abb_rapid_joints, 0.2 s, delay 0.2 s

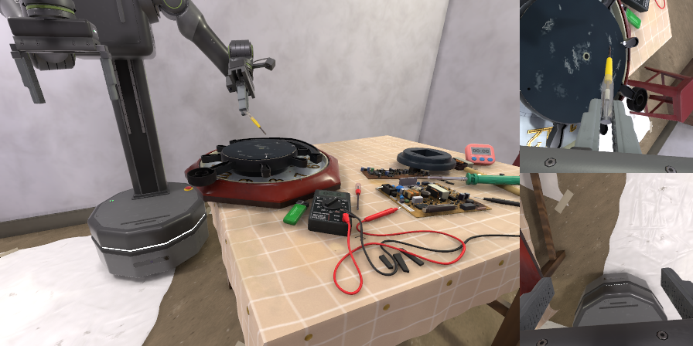R joints 55 -18 62 -6 -115 24, 599 26 782, 0 0 -100, 0 -100 0, 110. L joints -1 42 113 43 -63 -104, 512 372 727, 66 -17 -73, 62 -42 66, 11. Torso joints 576. Camera 1150 207 795, -89 28 -36, 32 95 -3
T_ROB_R: MoveAbsJ [55.2,-18.2,61.8,-5.7,-114.6,24.0], vmax, fine, tool0;
T_ROB_R: g_MoveTo 110.0;
T_ROB_L: MoveAbsJ [-0.8,41.7,113.0,42.9,-62.9,-103.6], vmax, fine, tool0;
T_ROB_L: g_MoveTo 10.6;
Set_torso [576.0];

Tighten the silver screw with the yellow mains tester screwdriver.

T_ROB_R: MoveAbsJ [55.2,-18.2,61.9,-5.7,-114.7,24.0], vmax, fine, tool0;
T_ROB_L: MoveAbsJ [12.6,44.5,100.3,59.1,-77.9,-88.0], vmax, fine, tool0;
T_ROB_L: g_MoveTo 8.4;
